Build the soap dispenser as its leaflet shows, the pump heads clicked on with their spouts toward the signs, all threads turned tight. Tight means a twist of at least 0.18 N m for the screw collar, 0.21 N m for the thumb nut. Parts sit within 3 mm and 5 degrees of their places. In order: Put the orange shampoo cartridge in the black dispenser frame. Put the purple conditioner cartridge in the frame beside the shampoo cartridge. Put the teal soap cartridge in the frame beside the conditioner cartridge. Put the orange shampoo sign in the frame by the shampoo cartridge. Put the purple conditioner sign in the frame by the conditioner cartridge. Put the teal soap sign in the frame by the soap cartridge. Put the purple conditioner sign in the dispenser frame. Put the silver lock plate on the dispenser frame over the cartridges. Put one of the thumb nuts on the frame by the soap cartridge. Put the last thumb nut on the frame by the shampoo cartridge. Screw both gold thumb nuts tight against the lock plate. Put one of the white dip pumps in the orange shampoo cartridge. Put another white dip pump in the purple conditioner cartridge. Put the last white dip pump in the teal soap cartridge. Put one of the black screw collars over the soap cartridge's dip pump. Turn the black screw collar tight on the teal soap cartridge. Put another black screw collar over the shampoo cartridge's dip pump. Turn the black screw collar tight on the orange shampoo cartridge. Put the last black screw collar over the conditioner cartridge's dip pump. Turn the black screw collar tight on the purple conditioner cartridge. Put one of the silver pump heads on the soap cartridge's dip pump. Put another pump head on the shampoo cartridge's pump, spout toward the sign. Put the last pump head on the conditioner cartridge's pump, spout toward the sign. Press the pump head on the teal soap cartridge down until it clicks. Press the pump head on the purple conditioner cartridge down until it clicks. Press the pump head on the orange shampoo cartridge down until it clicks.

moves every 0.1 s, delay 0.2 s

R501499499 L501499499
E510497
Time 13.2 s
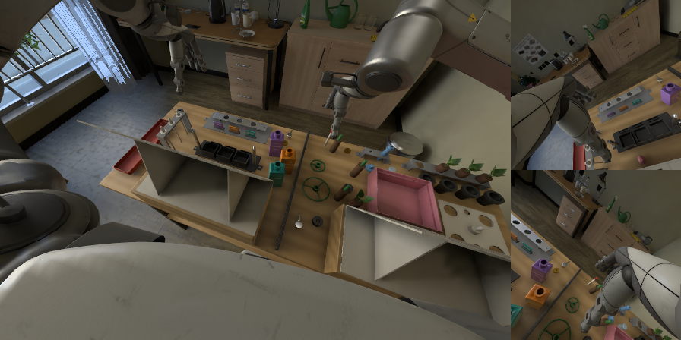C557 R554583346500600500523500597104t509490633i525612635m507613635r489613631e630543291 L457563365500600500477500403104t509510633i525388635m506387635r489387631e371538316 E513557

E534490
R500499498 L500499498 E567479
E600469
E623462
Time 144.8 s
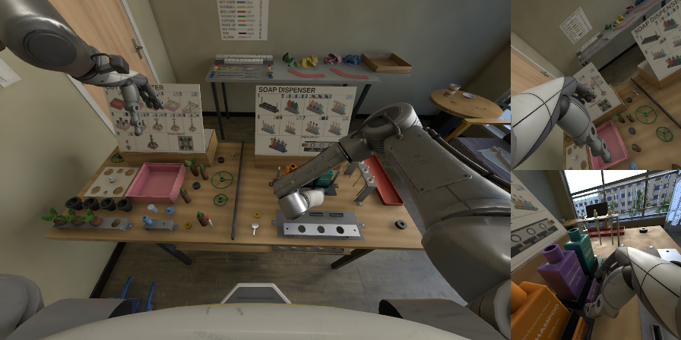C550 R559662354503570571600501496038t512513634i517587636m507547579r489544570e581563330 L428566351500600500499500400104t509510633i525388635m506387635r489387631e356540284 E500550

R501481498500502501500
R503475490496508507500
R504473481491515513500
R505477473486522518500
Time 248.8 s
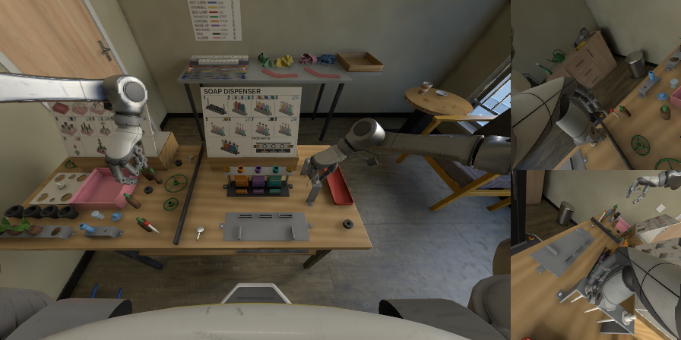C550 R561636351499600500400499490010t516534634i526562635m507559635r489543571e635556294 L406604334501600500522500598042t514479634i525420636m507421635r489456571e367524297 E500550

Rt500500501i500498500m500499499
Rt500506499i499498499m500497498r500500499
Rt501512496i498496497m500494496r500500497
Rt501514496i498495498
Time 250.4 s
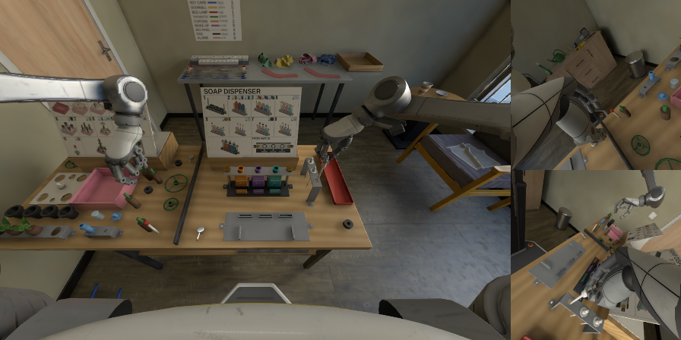C550 R560604351499600501400500490004t516537634i526559635m507556635r489545561e637540291 L406604334501600500522500598042t514479634i525420636m507421635r489456571e367524297 E500550

R450486508t500508497e473495533
R443497509t500509497
R442499510t500510497
R443499509t500512497i498494498m499495498
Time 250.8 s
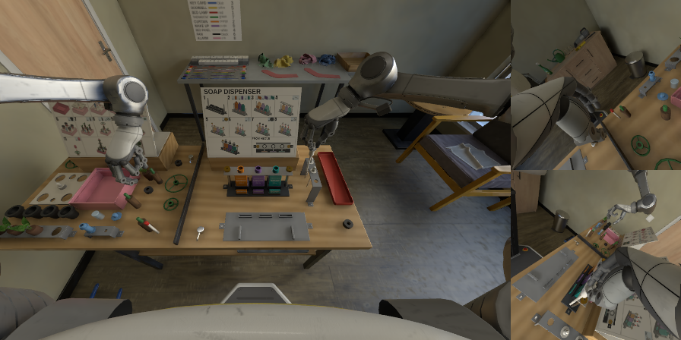C550 R544594354500600500401500490004t516537633i526559635m507556635r489547561e630535299 L406604334501600500522500598042t514479634i525420636m507421635r489456571e367524297 E500550

R442499509501500501500t500513496i498493497m499494497
R443500509t500513496
R443500509t500513496i498491497
R443499509501500501500t500513496
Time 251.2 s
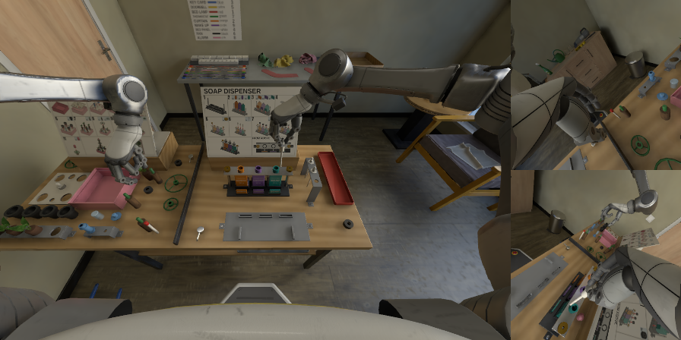C550 R519593359500600500401500490003t517538633i525559635m506555635r489547561e615535314 L407604334501600500522500598042t514479634i525420636m507421635r489456571e367524297 E500550

R443499509t500513496m500495498
R448503508t500513496
R456508507t500513496
R471513505t499513496
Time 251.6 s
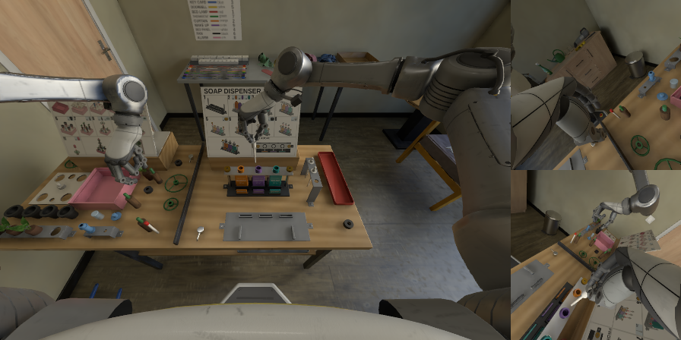C550 R494594363500600499401500489003t517538633i525559635m506555635r489547561e595535326 L407604334501600500522500598042t514479634i525420636m507421635r489456571e368523297 E500550

R488516502t499513496
R500513499t499513496
Rt499509498i499494498m500497499
Rt498509497
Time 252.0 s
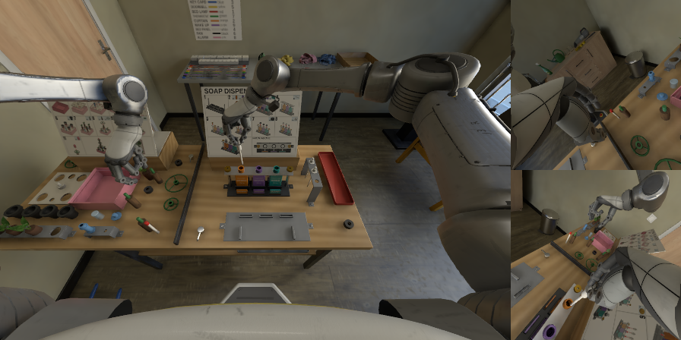C550 R484599365500600500401500490003t517538634i525559635m506555635r489547561e584538330 L407604334501600500522500598042t514479634i525420636m507421635r489456571e368523297 E500550

R500499499t498509497
Rt498509497
Rt498509497
Rt498509497
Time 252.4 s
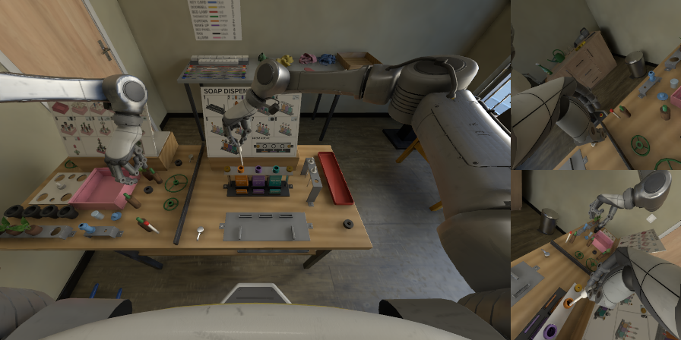C550 R484600365499600500401499490003t516538634i526559636m506555635r489547561e583539330 L407604334501600500522500598042t514479634i525420636m507421635r489456571e368523297 E500550

Rt498509497
Rt498509497
R503499498t498509497
Rt498509497
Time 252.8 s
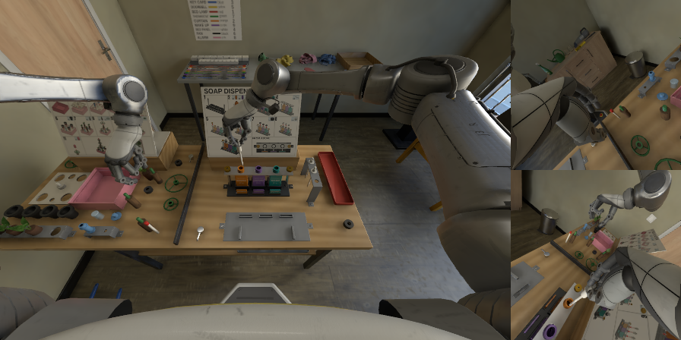C550 R484600365499600500401499490003t516538634i526559636m506555635r489547561e583539330 L407604334501600500522500598042t514479634i525420636m507421635r489456571e368523297 E500550

Rt498509497
Rt498509497
Rt498509497
R501499499500500501500t498509497
R501499499500500503500t498509497
R502499499499500504500t498509497
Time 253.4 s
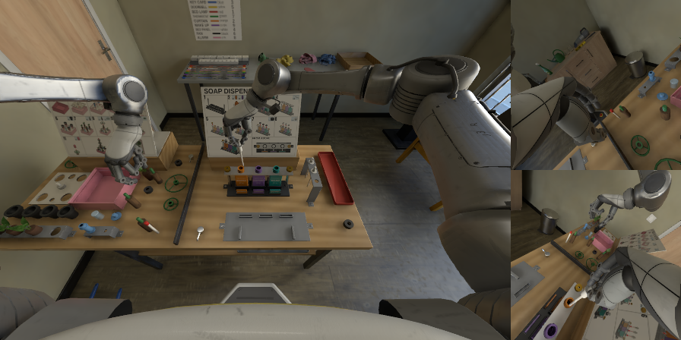C550 R484600365499600500401499490003t516538634i526559636m506555635r489547561e584539330 L407604334501600500522500598042t514479634i525420636m507421635r489456571e368523297 E500550

R502500499498500505500t498509497
R502501500499500505500t498509497
R502505500t497509497
R501510499t497509497
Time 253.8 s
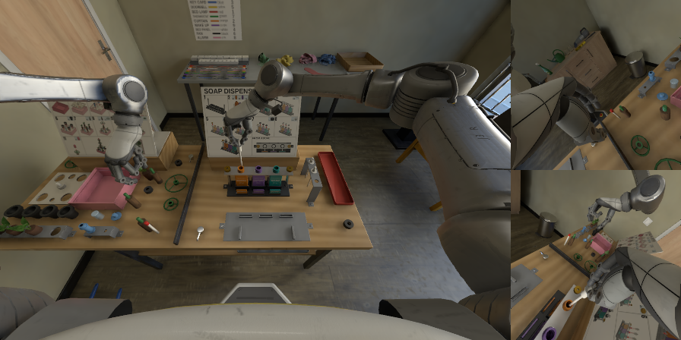C550 R484600365494600499401494490003t516538634i526559636m506555635r489547561e586542330 L407604334501600500522500598042t514479634i525420636m507421635r489456571e368523297 E500550

R500518498t497509497
R501525498t497509497
R502531499t497509498m500497499
R501534499t497509498
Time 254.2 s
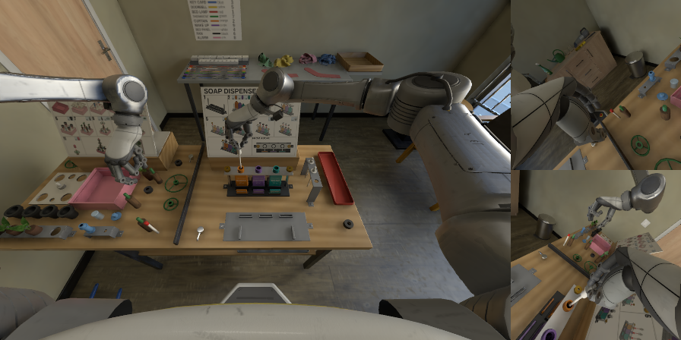C550 R484605366491600499401491490003t516537634i526559636m506555635r489547561e587547330 L407604334501600500522500598042t514479634i525420636m507421635r489456571e368523297 E500550

R501537498500500500500t497509497
R501534498t497511497i498493498m500496498
R501528499t497511497
R501522498t497510497
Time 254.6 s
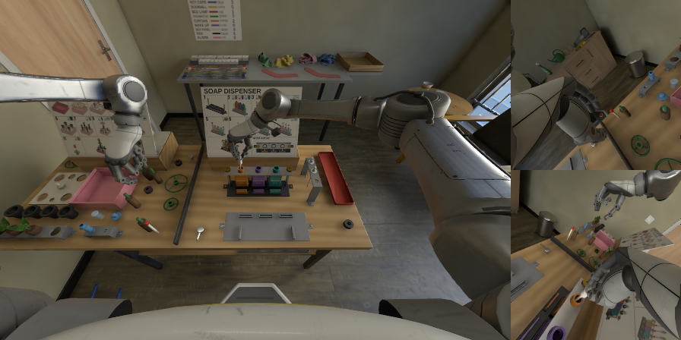C550 R484620366491600498401491490004t516537634i526559636m506555636r489547561e585556330 L407604334501600500522500598042t514479634i525420636m507421635r489456571e368523297 E500550

R501517499t497510497
R501512499t497511496
R501506498t497511496
Rt497511496
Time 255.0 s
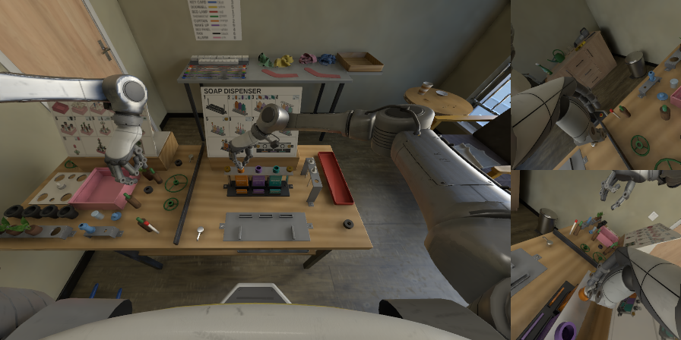C550 R484631366491600498401491490003t516537634i526558636m507555636r489547561e584563329 L407604334501600500522500598042t514479634i525420636m507421635r489456571e368523297 E500550

Rt497510497
Rt497510497
Rt498507498i499495498m500497499
Rt499502500i500499500m500499500
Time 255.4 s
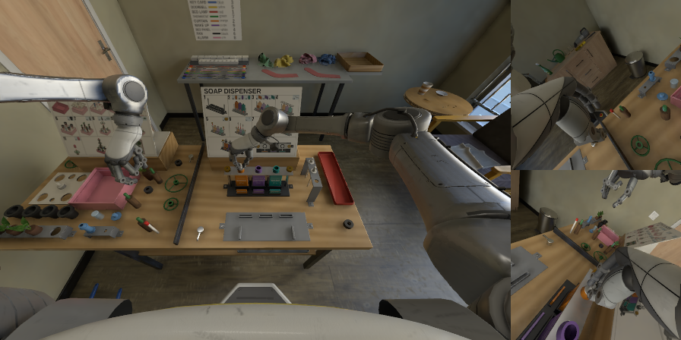C550 R484632365491600498401491490003t516537634i526558636m507555636r489547561e584564329 L407604334501600500522500598042t514479634i525420636m507421635r489456571e368523297 E500550

R501499499t500499500i500501500m500501500
hold
R501499499i499501500m500501500
Rt500499500i500501500m500502500
Rt500497500i500503500m500504500
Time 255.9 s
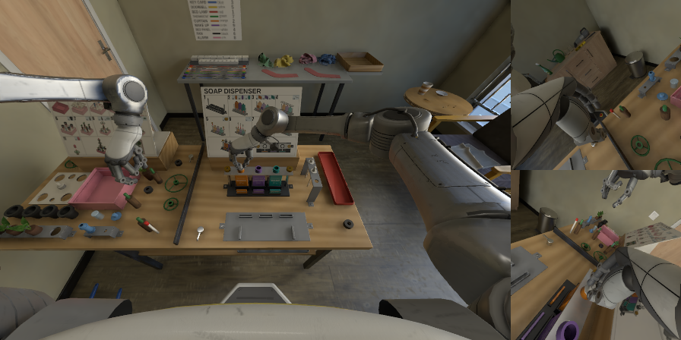C550 R484632365491600498401491490006t516536634i526560636m507556636r489547561e584564329 L407604334501600500522500598042t514479634i525420636m507421635r489456571e368524297 E500550

Rt499493500i500509499m500511500r500498503
Rt498490500i499512499m500515500r500497507
Rt498489500i500513500m500515500r500497507
Rt499493500i500508500r500499506
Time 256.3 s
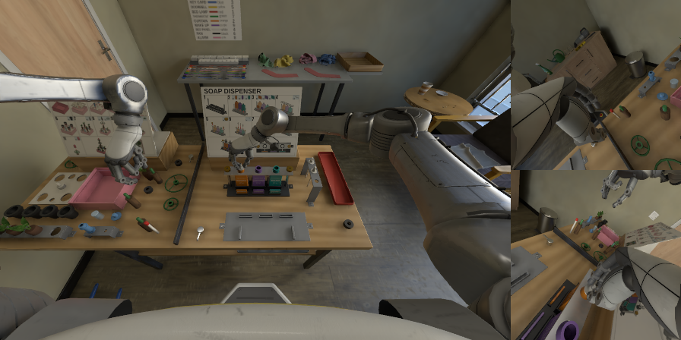C550 R484632365491600498401491490013t516533634i526563636m507561636r489546561e584564329 L407604334501600500522500598042t514479634i525420636m507421635r489456571e368523297 E500550

Rt500497500r500500504
Rt500501500r500500503
Rt500502500
Rt500503500r500500501
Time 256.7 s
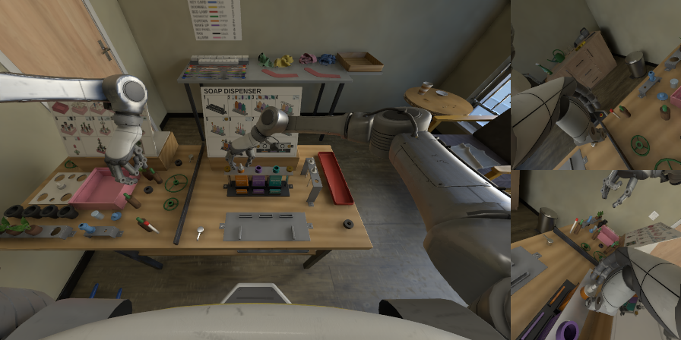C550 R484632365491600498401491490037t514523634i526576636m507575636r489544569e584564329 L407604334501600500522500598042t514479634i525420636m507421635r489456571e368523297 E500550

hold
Rt500501500
hold
R501496499
R501488499
R503480499
R510474498
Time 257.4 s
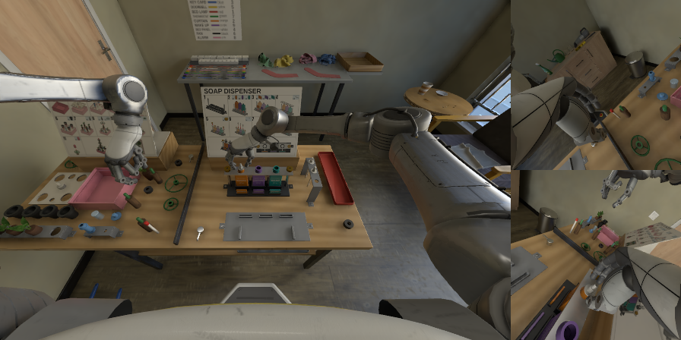C550 R484632366491600498401491490034t514526634i526576636m507576636r489544571e584563329 L407604334501600500522500598042t514479634i525420636m507421635r489456571e368523297 E500550

R521473498
R539482498500500499500
R554492498500500498500
R560497498500500498500
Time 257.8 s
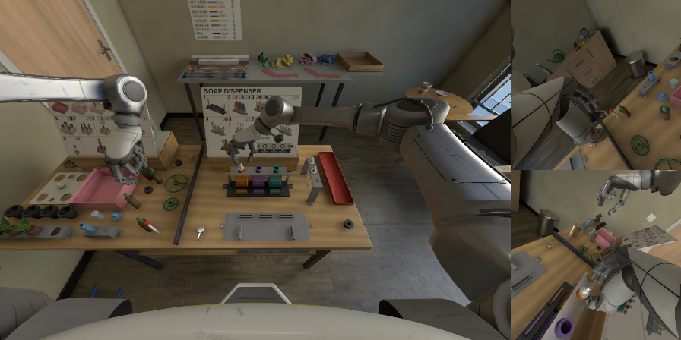C550 R488622365491600499401491490034t514526634i526576636m507576636r489544571e589557328 L407604334501600500522500598042t514479634i525420636m507421635r489456571e368524297 E500550

R561498498500500498500
R561497499500500498500
R560497498499500498500
R560498498499500498500
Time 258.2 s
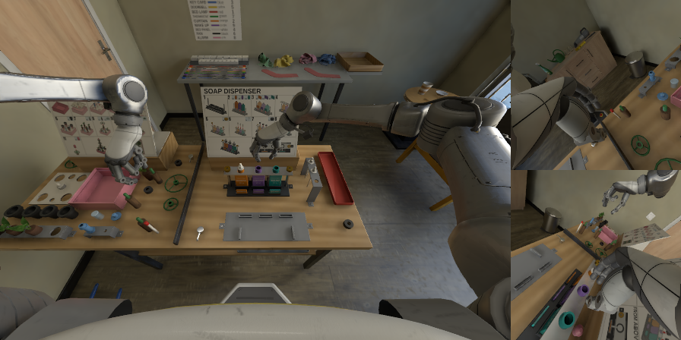C550 R512620365494600500401494490034t514526634i526576636m507576636r489544571e606554320 L407604334501600500522500598042t514479634i525420636m507421635r489456571e367524297 E500550

R561498498500500497500
R560497498
R559499498500500498500
R552505498500500498500
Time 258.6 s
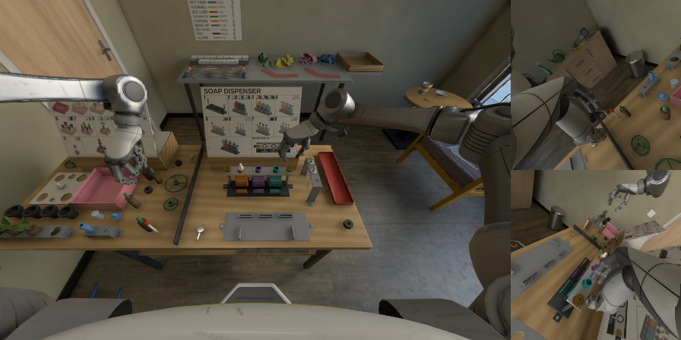C550 R538619364497600500401497490034t514526634i526576636m507576636r489544571e621552310 L407604334501600500522500598042t514479634i525420636m507421635r489456571e367524297 E500550

R541511498500500498500
R522516499
R507517499
R500510500
